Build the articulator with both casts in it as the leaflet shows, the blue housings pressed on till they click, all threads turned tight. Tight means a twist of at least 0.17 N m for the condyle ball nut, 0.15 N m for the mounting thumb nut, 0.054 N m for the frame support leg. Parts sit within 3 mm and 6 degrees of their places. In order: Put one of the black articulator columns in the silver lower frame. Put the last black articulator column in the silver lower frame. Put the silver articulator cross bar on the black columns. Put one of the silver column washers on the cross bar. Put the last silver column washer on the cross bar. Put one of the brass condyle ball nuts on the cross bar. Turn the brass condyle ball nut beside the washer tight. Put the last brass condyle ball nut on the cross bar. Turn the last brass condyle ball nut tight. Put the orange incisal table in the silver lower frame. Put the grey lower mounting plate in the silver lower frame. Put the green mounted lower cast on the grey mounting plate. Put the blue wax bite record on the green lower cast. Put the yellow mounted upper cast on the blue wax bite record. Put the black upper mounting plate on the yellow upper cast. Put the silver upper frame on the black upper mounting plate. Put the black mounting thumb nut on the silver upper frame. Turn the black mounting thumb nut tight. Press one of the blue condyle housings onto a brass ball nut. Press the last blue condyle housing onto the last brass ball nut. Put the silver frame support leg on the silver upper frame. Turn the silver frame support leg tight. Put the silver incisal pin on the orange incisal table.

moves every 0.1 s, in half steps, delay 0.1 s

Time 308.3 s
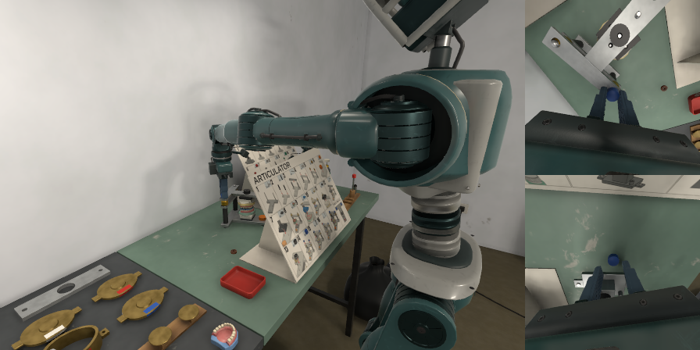C519 R556619550511599496534500594035e610524538 L467596486500600500530500405021e497528419

L500526500500500500500
hold
hold
L500516500
L500506500
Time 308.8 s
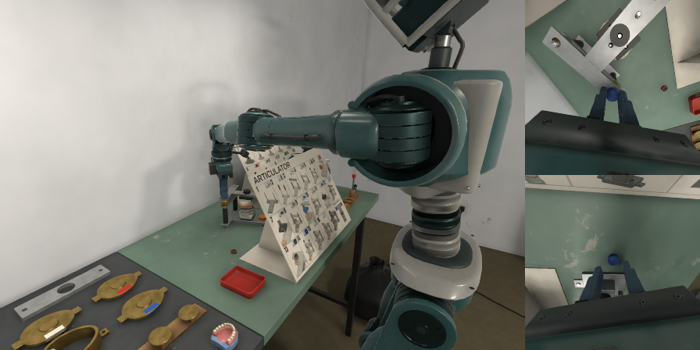C519 R556619550511599496534500594035e610524538 L467596486499600500530500405021e497528419

L500498500
L498494501
L498492501
hold
hold
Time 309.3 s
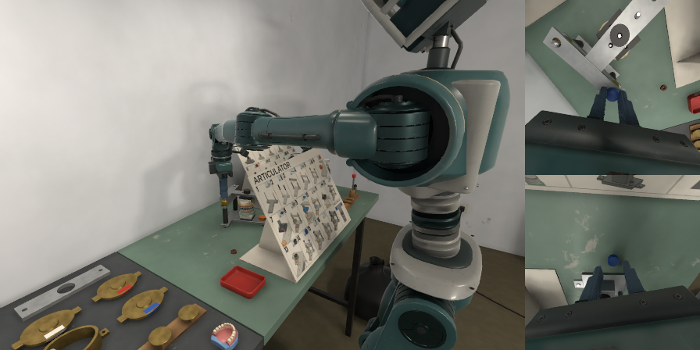C519 R555619550511599496534500594035e610524538 L467595486500600499530500405021e497528418

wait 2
L500502500
L500508500502500499511
hold
L500504500
hold
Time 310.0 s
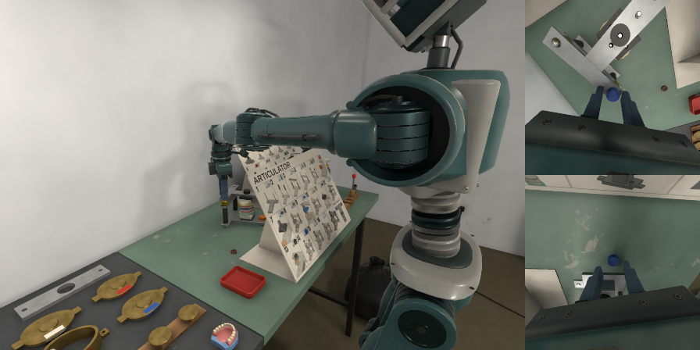C519 R555619550511599496534500594035e610524538 L467596486500600500530500405032e497528418

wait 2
R501512502497502487500 L500484500
R502522503493502475500 L498468497
R501524502493500482500 L483462478
R500522500 L466466458
R500518500 L455480436
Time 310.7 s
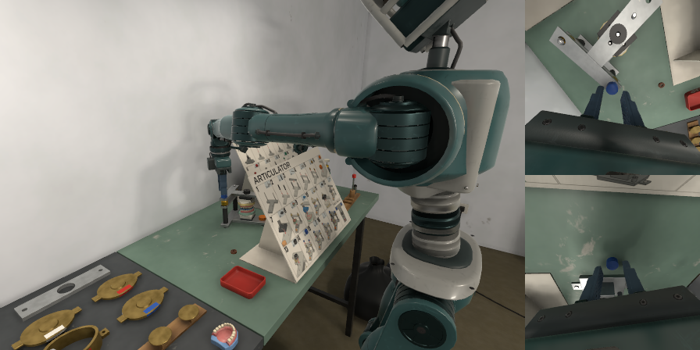C519 R556623551523597492534500594035e602529536 L464590483500600500530500405032e491523412

R500516500 L443494422
R500510500 L440512418
R500504500500500500465 L443528422
L455548436
L464560452
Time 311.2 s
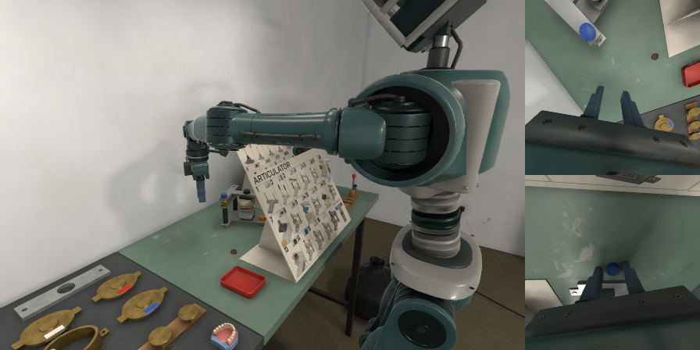C519 R556626551523597492534500594030e601530536 L449592463500600501530501405032e482525396

L479554473
L491542489
L500522500
hold
L500500500
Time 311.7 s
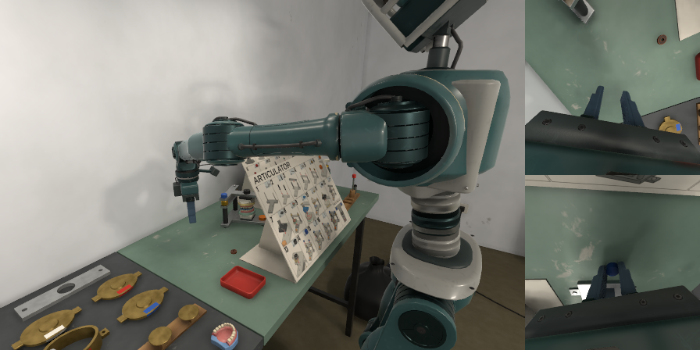C519 R556626551523597492534500594021e601530536 L445603458500600500530500405032e482530395

hold
R500496500
R496480498500496500500
R488458494500488500500e497472502
R466440486500466500500
R444432475500444500500
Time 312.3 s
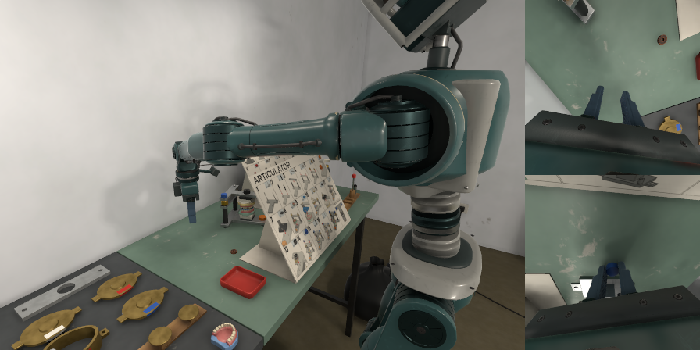C519 R555621550523597493530500595021e602527536 L445603458500600500530500405032e482530395

R430432466499430498500
R420436464499422498500
R415442460500418500500
R412448460500416500500
R409450460500412500500e444476471
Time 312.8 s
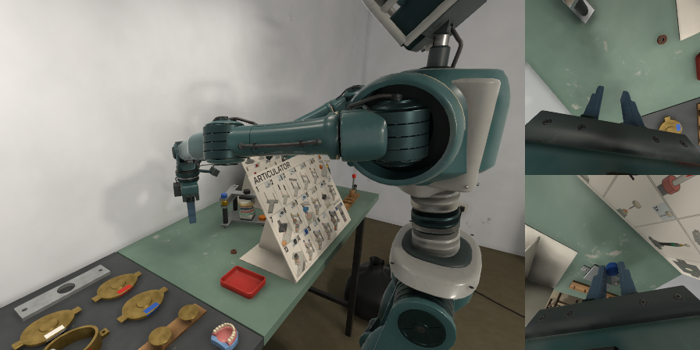C519 R535604541523597509464500593021e590518533 L445603458500600500530500405032e483530395

R408454458499410498500e441472465
R407458457499410498500e446478464
R405460455498410501500
R401464453498408501500
R400468452500408500500
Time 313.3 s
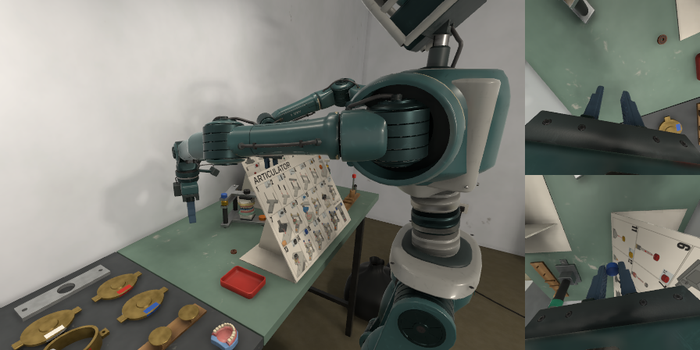C519 R509591530508597523406500533021e574512523 L445603458500600500530500405032e483530395

R399474450499406498500
R400482449497404500500
R407496451498410501500
R417510456498420501500
R446524471500448500500
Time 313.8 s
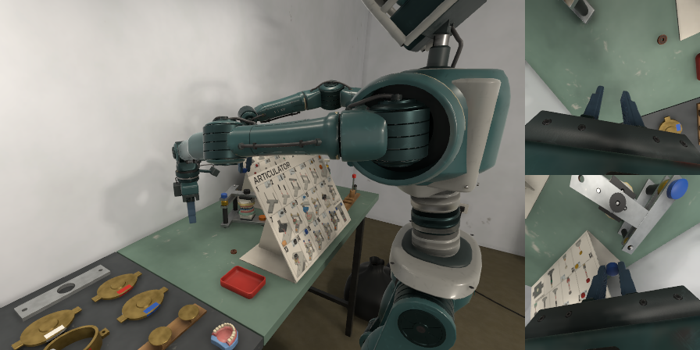C519 R481585517488597520415500448021e561515511 L445603458500600500530500405032e483530395

R477530487500478500500
R493522498501492502500
R500510500
R500504500
hold
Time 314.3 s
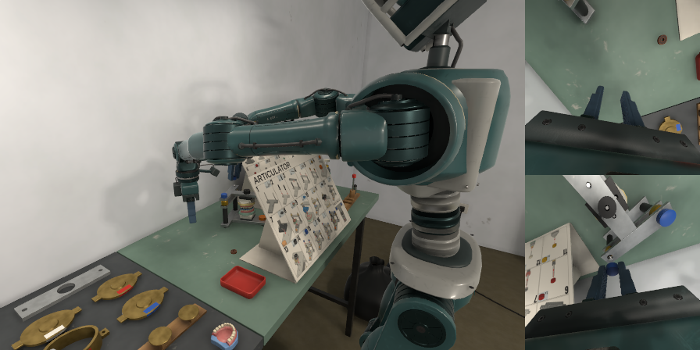C519 R473590513482597517431500428021e556521506 L445603458500600500530500405032e483530395

hold
hold
R501512502
R502524503
R502524503
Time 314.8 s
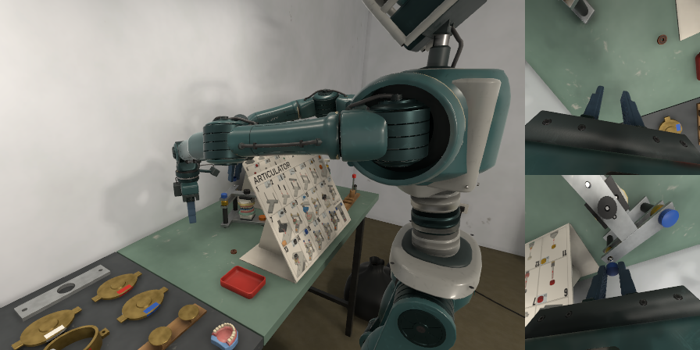C519 R474593513483597517431500428021e556522505 L445603458500600500530500405032e483530395

R501518502
R500518500
R500520500
R500512500
hold
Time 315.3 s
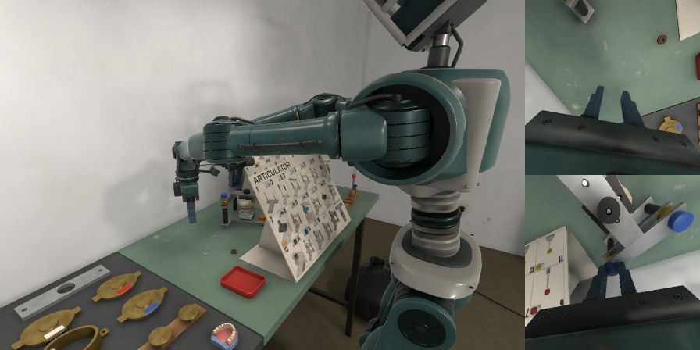C519 R474597513482597517431500428021e556524505 L445603458500600500530500405032e483530395

R502506499499500498500
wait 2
R502512499
R502518499
R502522499
R502526499
hold
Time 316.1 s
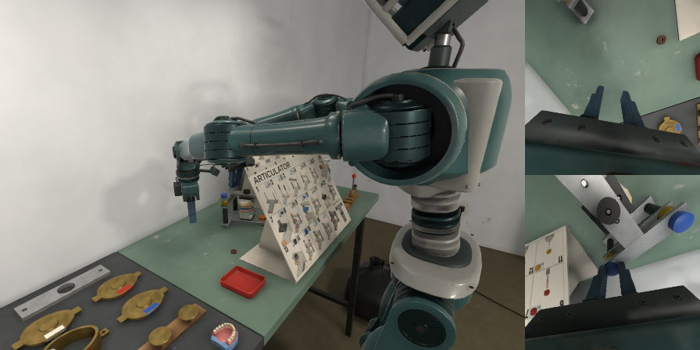C519 R474597513482597518430500428021e556525505 L446603457500600500530500405032e483530395

R502526499
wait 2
R503514500
R503504500
R502498499
R500494500
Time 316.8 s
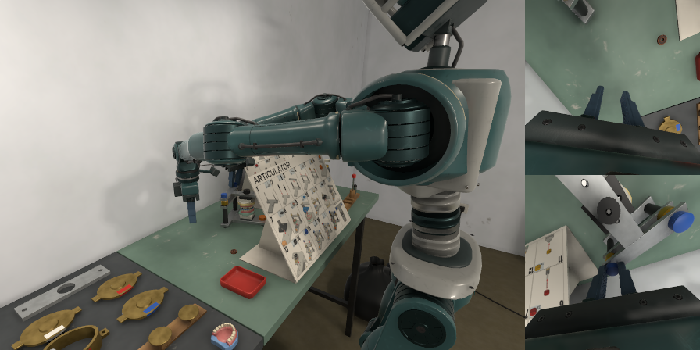C519 R474597513482597517431500428021e556525505 L445603458500600500530500405032e483530395

R500492500
R500492500
hold
hold
hold
